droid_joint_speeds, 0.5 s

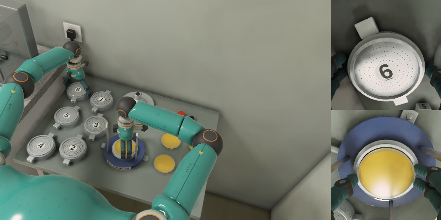R joints 111 41 -77 102 91 -85 -123, 457 -5 49, 0 1 -100, -88 -47 -1, 79, tips 0 -49 146, 12 47 147, -12 48 147. L joints 108 50 -92 36 -72 80 -96, 682 333 19, 0 -1 -100, -25 -97 1, 114, tips 0 66 145, 12 -65 146, -12 -65 146. Torso joints 394. Base. Camera -141 -252 999, 66 12 -74, 31 -94 12

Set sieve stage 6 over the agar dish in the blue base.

[0.00, 0.00, 0.00, 0.00, 0.00, 0.00, 0.00, 0.32, 0.000, -0.027, 0.000, 0.000, 0.020, 0.001, 0.000, 0.021, 0.000, 0.00, 0.00, 0.00, 0.01, 0.00, 0.00, 0.00, 0.33, 0.000, -0.019, 0.004, 0.000, 0.025, 0.002, 0.000, 0.028, 0.000, 0.000, 0.000, 0.000, 0.000]
